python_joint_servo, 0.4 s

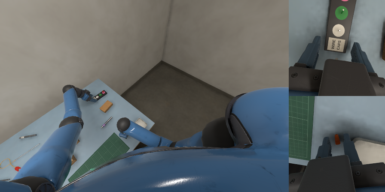R joints -50 -2 110 0 -103 -7, 306 58 828, 4 6 -100, 84 -54 0, 28. L joints 15 41 44 22 -79 -77, 685 294 835, 20 -33 -92, -86 -51 0, 66. Torso joints 689. Base. Camera 99 -19 1602, 53 -15 -84, -27 -96 0
right.servo_j([-0.877, -0.036, 1.915, 0.008, -1.804, -0.126])
right.gripper.move(0.028)
left.servo_j([0.266, 0.721, 0.765, 0.387, -1.386, -1.352])
left.gripper.move(0.066)
torso.move(0.689)
base.move(0.000, 0.000, 0.000)

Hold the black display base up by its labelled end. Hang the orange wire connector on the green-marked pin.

right.servo_j([-0.877, -0.044, 1.882, 0.009, -1.762, -0.127])
left.servo_j([0.267, 0.738, 0.683, 0.393, -1.323, -1.379])
